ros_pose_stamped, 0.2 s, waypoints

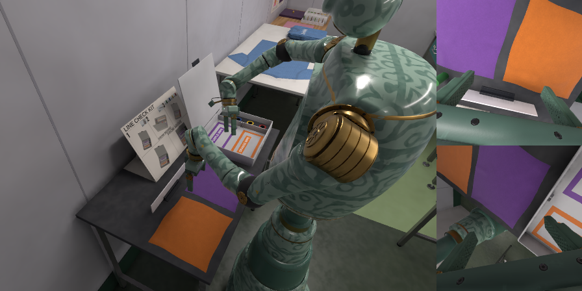R 378 -283 992, -25 45 -85, 50 -70 -52, 110. L 411 25 964, 0 0 -100, 0 100 0, 110. Base. Camera 124 668 1765, 23 -71 -66, -93 -36 6
right_pose: {position: {x: 0.3784, y: -0.2833, z: 0.9916}, orientation: {x: -0.920, y: -0.286, z: 0.056, w: 0.264}}
right_gripper: {position: 0.1100}
left_pose: {position: {x: 0.4110, y: 0.0251, z: 0.9642}, orientation: {x: 0.000, y: -1.000, z: -0.001, w: 0.000}}
left_gripper: {position: 0.1100}
base: {forward: 0.0000, left: 0.0000, turn_left: 0.000}

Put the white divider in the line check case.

right_pose: {position: {x: 0.3938, y: -0.2973, z: 0.9878}, orientation: {x: -0.845, y: -0.512, z: 0.023, w: 0.154}}
left_pose: {position: {x: 0.4111, y: 0.0253, z: 0.9641}, orientation: {x: 0.000, y: -1.000, z: 0.000, w: 0.000}}
